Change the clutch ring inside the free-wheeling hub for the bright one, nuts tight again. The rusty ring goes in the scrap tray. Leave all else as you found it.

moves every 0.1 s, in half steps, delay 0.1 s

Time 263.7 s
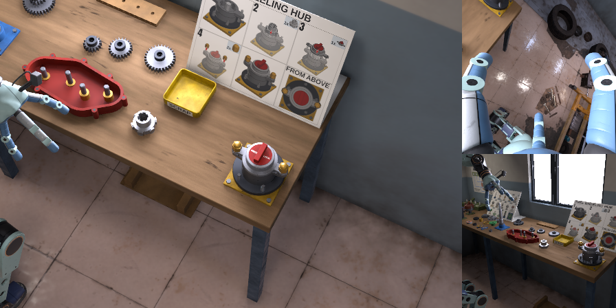C562 R405862451559573466461489409142t500418647i571541647m429541647e283796463

hold
B500499500
B502496500
B504493500
B505489500
B507485500
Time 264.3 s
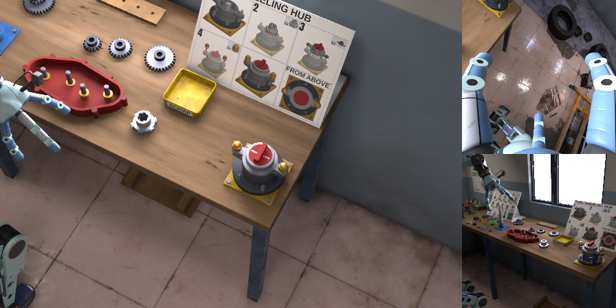C562 R406862451559573466461490409142t500418647i571541647m429541647e284796463

B508482500
B510479500
B511476500
B512473501
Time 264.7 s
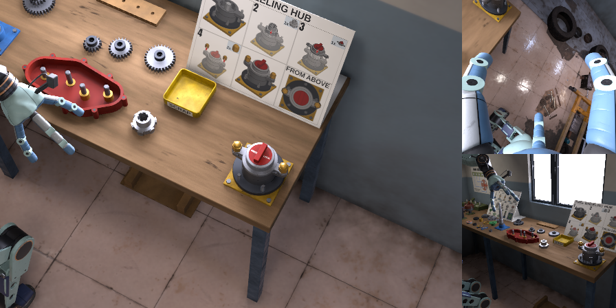C562 R414862449559573466461490409142t500418647i571541647m429541647e293796462

B514471501
B515469500
B516467500
B516465500
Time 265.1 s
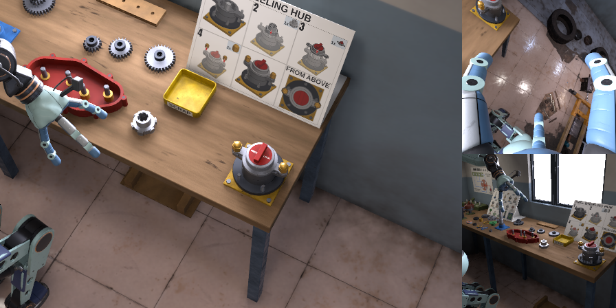C562 R428862448559573466461489409142t500418647i571541647m429541647e306796460

B517463500
B518461500
B518462501
B518462501
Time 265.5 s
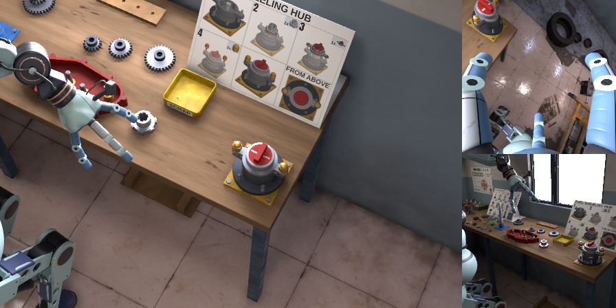C562 R446862445559573466461490409142t500418647i571541647m429541647e324796457

B518462500
B518461500
B517462500
B517463500
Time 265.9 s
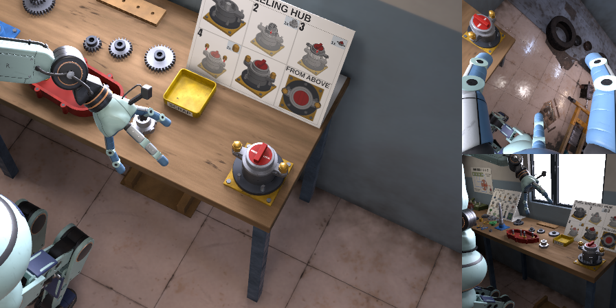C562 R464862443559573466461489409142t500418647i571541647m429541647e342796455

B517464500
B516466501
B515468501
B514470500
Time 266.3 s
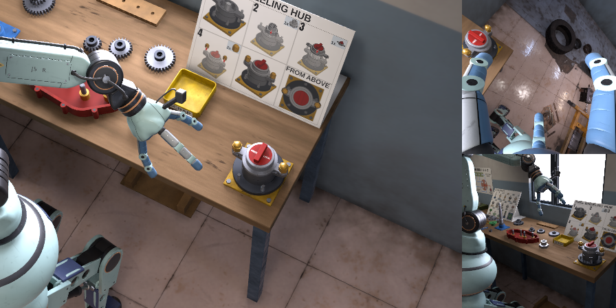C562 R481862440559573466461489408142t500418647i571541647m429541647e359796452

B513472500
B511475500
B510479500
B509482500
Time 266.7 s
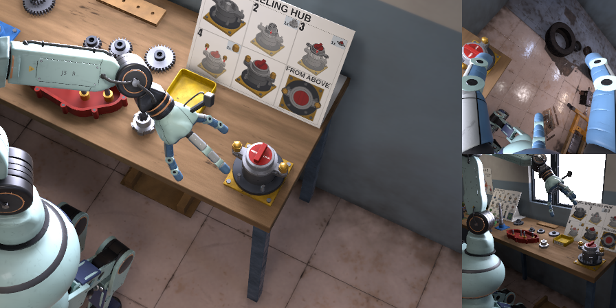C562 R495862438559573466461489408142t500418647i571541647m429541647e372796450

B507485500
B505488500
B504492500
B502496500
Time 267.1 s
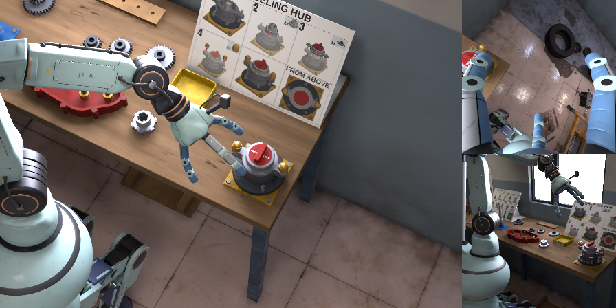C562 R502862437559573466461489408142t500418647i571541647m429541647e380796449

hold
hold
hold
hold
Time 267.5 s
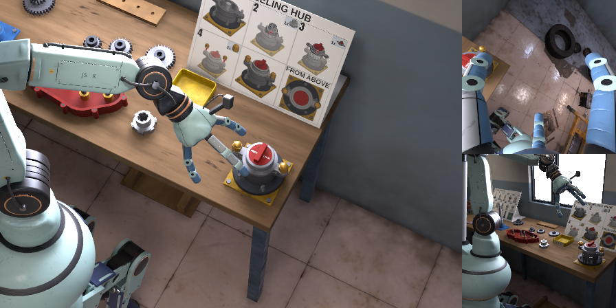C562 R503862437559573466461489408142t500418647i571541647m429541647e381796449

R508506507500498503500t500504500i496498500m504498500
R514514512501498508500t500512500i490494500m510494500
R522522517501496514500i490494500m510494500
R531530522503494518500t500510499i491495499m509495499
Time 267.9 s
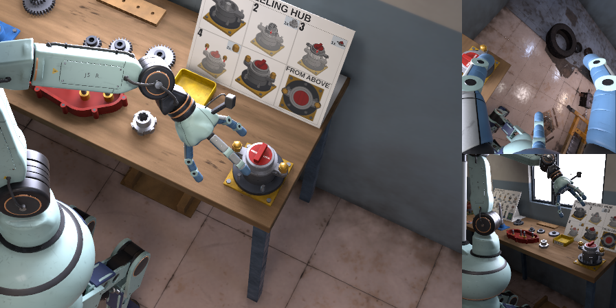C562 R504863438558575467462488408137t500423647i566538647m434538647e383796449

R536536526503494521500t500506500i491495500m509495500
R536540529503494521500t500505500i490495500m510495500
R537544530504492522500t500505500i490494500m510494500
R537546530504490522500t500507500i490494500m510494500
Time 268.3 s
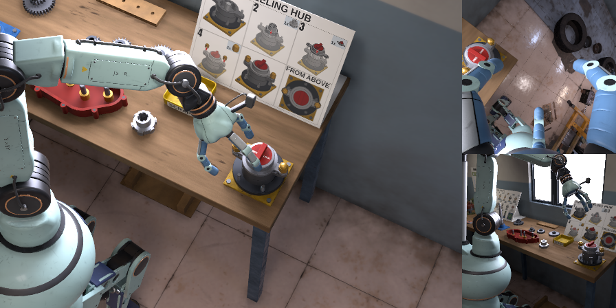C562 R511871444547583470468484407111t500434647i554531647m446531647e397797451

R537548530504490522500t500508500i490494500m510494500
R536550529506492521500t500508500i490494500m510494500
R539552529507492522500t500508500i490494500m510494500
R539554529508490521500t500508500i490494500m510494500
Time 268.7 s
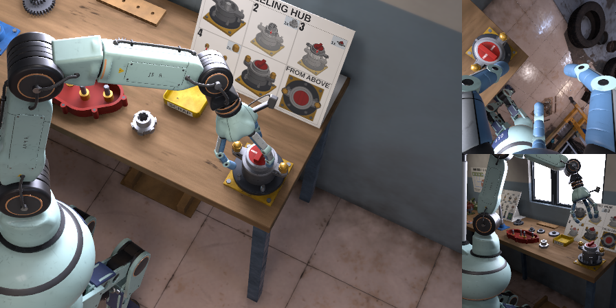C562 R519882451534591475477483404086t500443647i542524647m458524647e414800454

R539556529508488521500t500509500i489494500m511494500
R537558527510490519500t500511500i489494500m511494500
R537560527511490518500t500512500i489494500m511494500
R539564529513488519500t500512500i490494500m510494500
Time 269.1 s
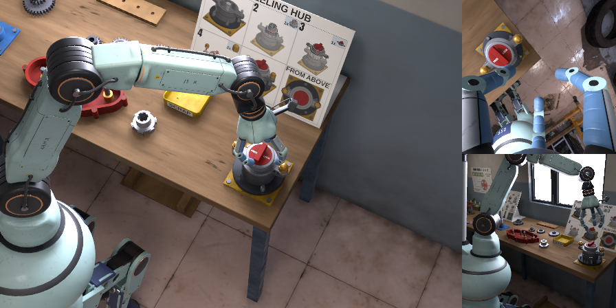C562 R527894457520596483487485402060t500454647i530517647m470517647e431808456

R539566529513488519500t500512500i495497500m505497500
R537566527512488516500t500513500i496498500m504498500
R533562526514488515500t500506500i498499499m502499499
R528554522512490513500t500511496i484491493m516491493
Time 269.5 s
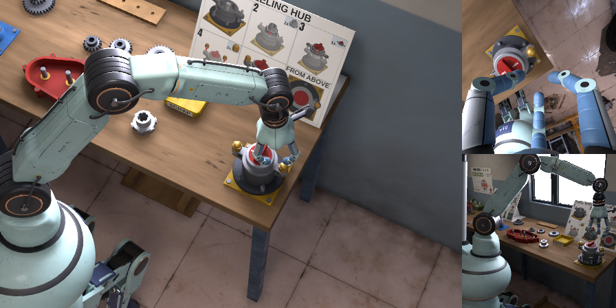C562 R534909464507599492497493400037t500470647i521512647m479512647e447819458

R522540514509494508500t500504500i499499500m501499500
R515530510507496504500t500511497i489493495m511493495
R508514507504496501500t500499502i507504503m493504503
Rt500498501
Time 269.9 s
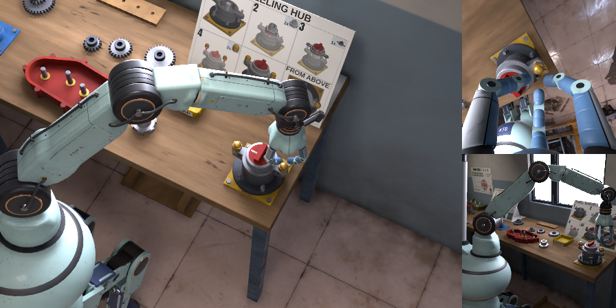C562 R539918467500600500503500400020t500479645i514508645m486508645e457828458

R500500500500500500500
hold
R500502500
R500512500500502500500
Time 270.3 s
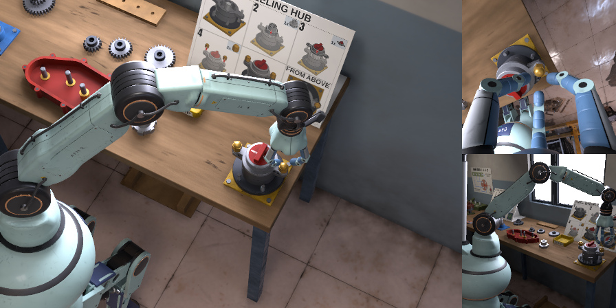C562 R540919468500600500504500400029t500477646i519511646m481511646e457829458

R502524501500504500500
R503534500500504500500
R503538500
R500534500
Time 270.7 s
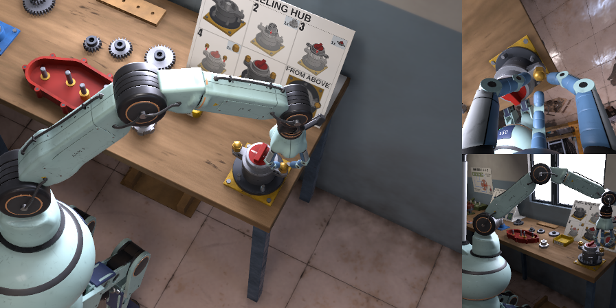C562 R540924468500600500502500400029t500477646i520511647m480511647e459830458

R500528500
R500520500
R500512500
hold
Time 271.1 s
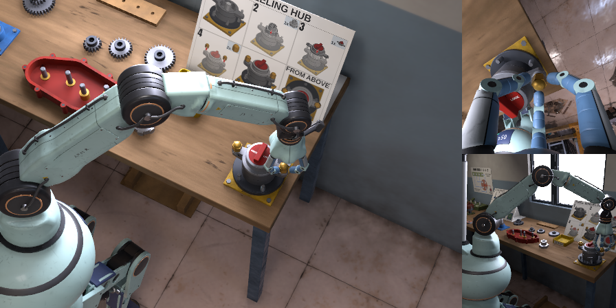C562 R540930468500600500502500400029t500477646i520511647m480511647e460833458

R500502500
R500500500
hold
Rt500506500i495497500m505497500
R500500500500498500500t500504500i497498499m503498499
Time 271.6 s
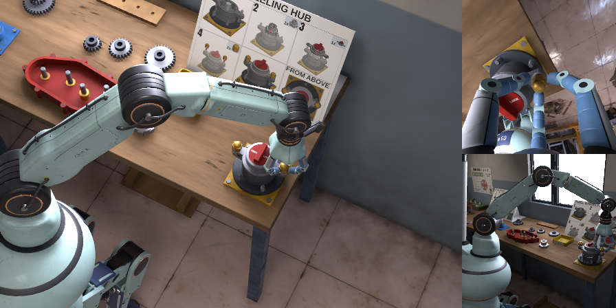C562 R540930468500600500502500400029t500477646i520511647m480511647e460833459

R500500500500494500500t500510496i486492494m514492494
Rt500505500i496498500m504498500
Rt500501501i502501501m499501501
R500498500500498500500t500507497i490494495m511494494
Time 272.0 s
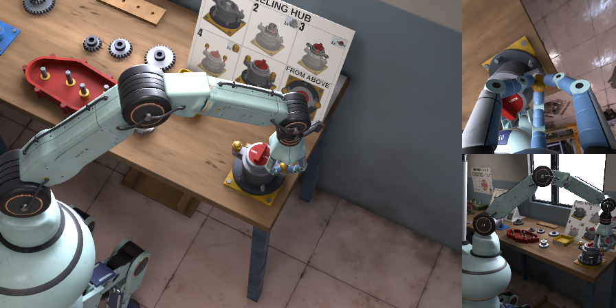C562 R540930468500600500504500400019t500483646i515509646m484509647e460833459

R500500500500496500500t500517490i477487484m524487484
R500500500500492500500t500523485i470483476m531482476
R500500500500488500500i471484477m530483477
R500498500500480500500t500521487i472484479
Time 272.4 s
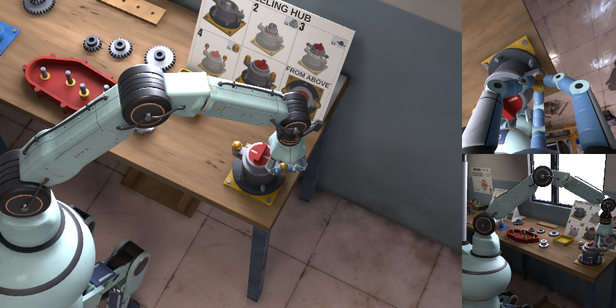C562 R540931468500600500509500400015t500485645i513508645m485508645e460833459

R500498500500470500500m530484478
R500498500500460500500i473483479
R500498500500450500500
R500498500500436500500
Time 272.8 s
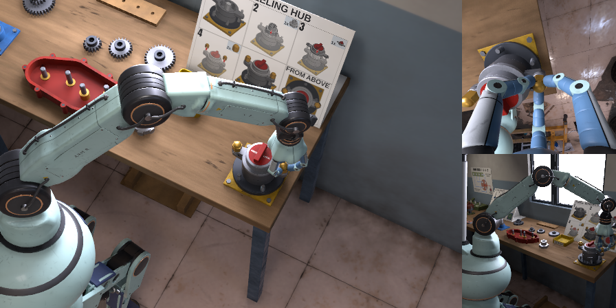C562 R540931468500600500533500406015t500485645i513508645m485508645e460833459

R500498500503424500500
R500498500503406500500
R501498498500394500500
R500498500500384500500
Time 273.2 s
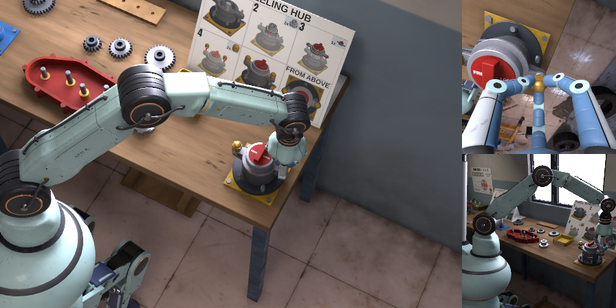C562 R540931468500600500582500443015t500485645i513508645m485508645e460832459

R502498501502382501500
R503498500502384501500
R502498501502384501500
R502498501501386498500i472485479m530486478
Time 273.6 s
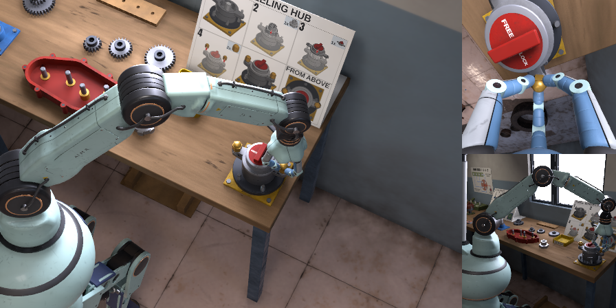C562 R540931468500600500597500526015t500484645i514507645m486507645e460833459

R502498501501382498500
R502498501502382501500
R502498501502386501500
R502498501500384500500
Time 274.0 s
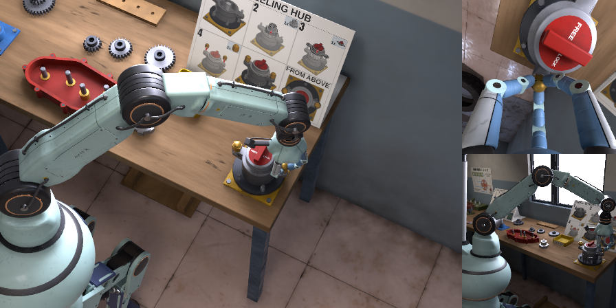C562 R540931467500600500542500591015t500484645i514507645m486508645e460832458

R502498501500384500500
R502500501500384500500
R502500501501384498500i476481480
R503500503501382498500
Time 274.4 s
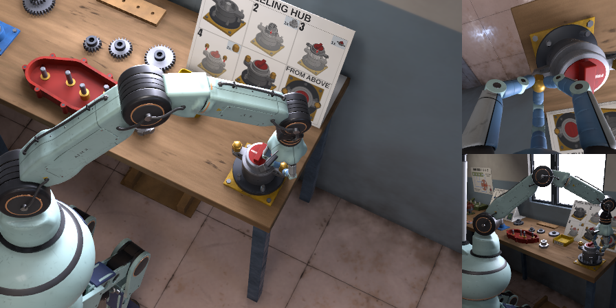C562 R539930467499600500458500591015t500484645i512509645m485507645e460833458

R503498503501384498500
R502498501500384500500
R502500501500392500500
R500500503500430500500
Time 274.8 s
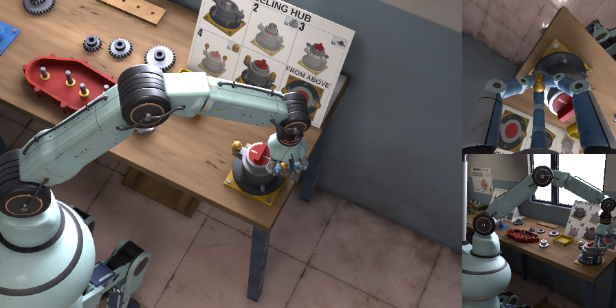C562 R540930467500600500404500528015t500484645i513508645m486508645e460833458

hold
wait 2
R502498501t500512494i485490491m516492491
R502496501500504500500t500501500i499500500m501500500
R502494501501510498500t500498500i502501500m498501500
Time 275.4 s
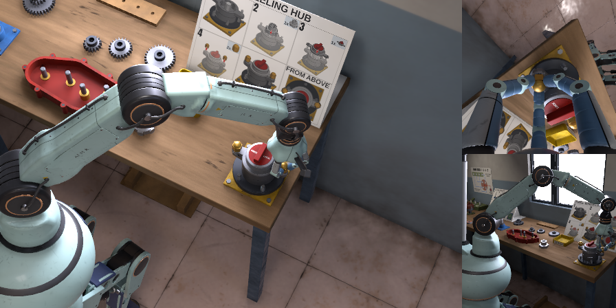C562 R540930467500600499400500508016t500484645i514508645m486508645e460833459

R500490503501522498500t500496500i502501500m497501500
R499492502500560500500
R500498500499596502500t500498500
R500502500499614502500
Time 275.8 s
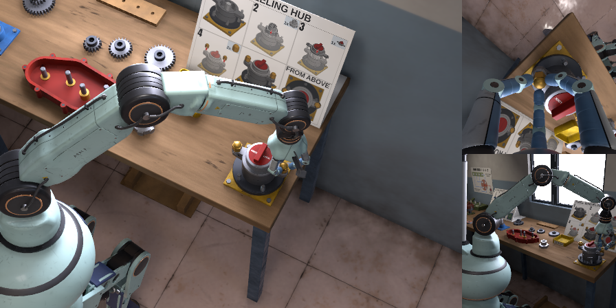C562 R540929468500600500404500530022t500481645i516510646m484509646e459832459

R500502500500618500500
R500500500498616499500
R500500500498616499500t500499500i502501500m499501500
R500500500500614500500t500498501i502501501m498502501
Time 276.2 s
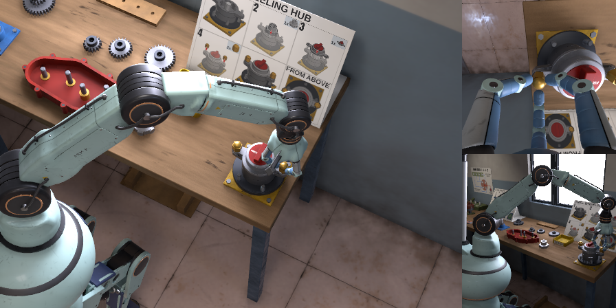C562 R540929468500600500460500592023t500480645i517510645m483510646e460832459

R500500500500614500500t500497501i503501501
R500500500500616500500i502501501
R500500500500618500500m499501500
R500500500500618500500m499500500
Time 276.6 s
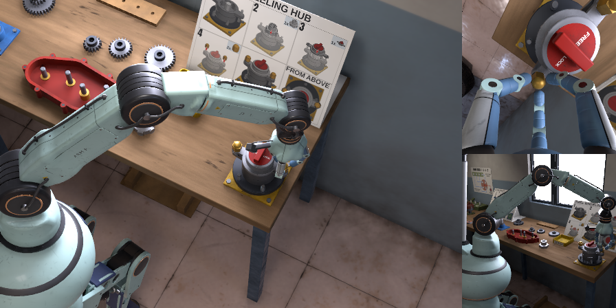C562 R540929468500600500544500590028t500478646i519511646m481511647e460832458

R500500500499614502500m499500500
R500500500499614502500
R500502500498616499500
R498500499498618499500
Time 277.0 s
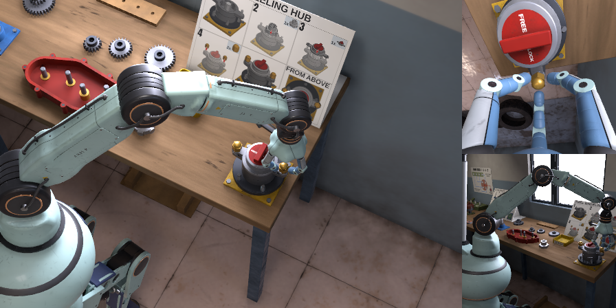C562 R540929468500600500597500525029t500477646i519511646m480511647e460832458

R500500500500616500500
R500500500500614500500
R500500500498616499500
R500500500498616499500t500498501
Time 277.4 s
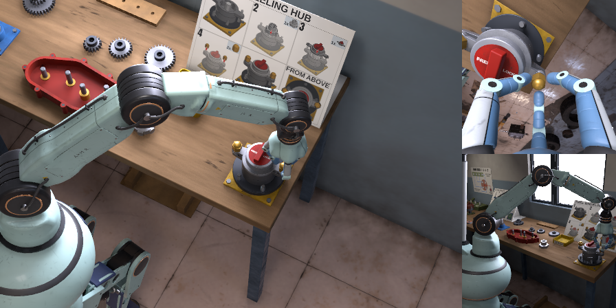C562 R540929468500600500581500441028t500478646i519511646m480511647e460832458

R500500500500616500500
R500500500500614500500
R500502500498616499500
R500506500498616499500
